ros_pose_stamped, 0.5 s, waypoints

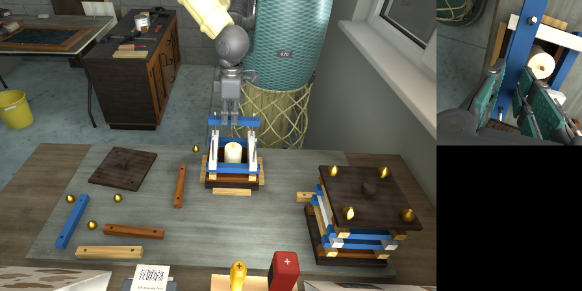R 574 -189 1020, 0 0 -100, 100 6 0, 21. Base. Camera 1260 -151 1514, -74 -8 -67, -11 99 0
pose: {position: {x: 0.5741, y: -0.1890, z: 1.0202}, orientation: {x: 0.687, y: 0.727, z: 0.000, w: 0.000}}
gripper: {position: 0.0211}
base: {forward: 0.0000, left: 0.0000, turn_left: 0.000}

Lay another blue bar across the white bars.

pose: {position: {x: 0.5740, y: -0.1889, z: 0.9755}, orientation: {x: 0.687, y: 0.727, z: 0.002, w: 0.000}}
gripper: {position: 0.0361}
base: {forward: 0.0002, left: 0.0000, turn_left: 0.000}
